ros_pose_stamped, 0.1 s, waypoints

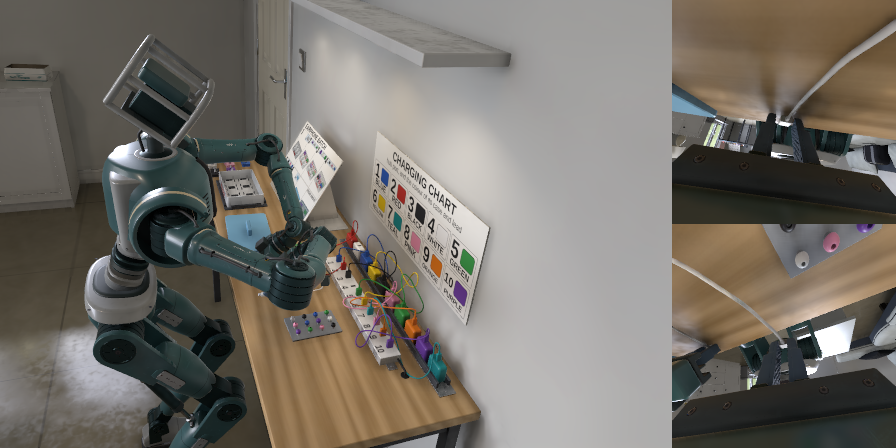R 277 -162 77, -62 17 -76, -26 -97 0, 11. L 250 36 16, -70 17 -69, -23 -97 0, 23. Base. Camera 53 -1257 910, 30 82 -49, 95 -31 6
right_pose: {position: {x: 0.2773, y: -0.1624, z: 0.0772}, orientation: {x: -0.931, y: 0.124, z: 0.340, w: 0.046}}
right_gripper: {position: 0.0112}
left_pose: {position: {x: 0.2505, y: 0.0355, z: 0.0155}, orientation: {x: -0.913, y: 0.108, z: 0.391, w: 0.046}}
left_gripper: {position: 0.0234}
base: {forward: 0.0000, left: 0.0000, turn_left: 0.000}

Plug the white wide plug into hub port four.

right_pose: {position: {x: 0.2775, y: -0.1625, z: 0.0772}, orientation: {x: -0.932, y: 0.118, z: 0.341, w: 0.043}}
right_gripper: {position: 0.0002}
left_pose: {position: {x: 0.2503, y: 0.0342, z: 0.0146}, orientation: {x: -0.915, y: 0.109, z: 0.386, w: 0.041}}
left_gripper: {position: 0.0003}
base: {forward: -0.0002, left: 0.0004, turn_left: 0.000}
